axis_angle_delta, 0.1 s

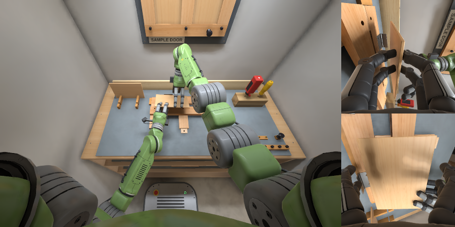R 608 -41 115, -34 7 -94, -94 -3 33, 126, tips 18 -87 138, 18 85 139, -18 86 139, -18 -86 139. L 551 38 124, 98 -17 -14, 14 -2 99, 0, tips 18 7 146, 18 -9 145, -18 -10 145, -18 6 146. Base. Head 0 56. Camera 106 1 704, 56 0 -83, 0 -100 0

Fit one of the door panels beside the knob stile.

right position: -0.3 0.2 -1.2; rotation: 0.12 -0.18 0.98 0.3; thumb: 0.0 -0.1 0.0; index: 0.0 0.2 -0.1; middle: 0.0 0.2 -0.1; ring: 0.0 -0.2 -0.1
left position: -0.1 0.0 0.1; rotation: -0.32 -0.91 -0.28 0.2; thumb: 0.0 -2.3 -1.4; index: 0.0 2.9 -1.7; middle: 0.0 3.2 -2.1; ring: 0.0 -3.1 -2.0
base: 0.0 0.0 0.0
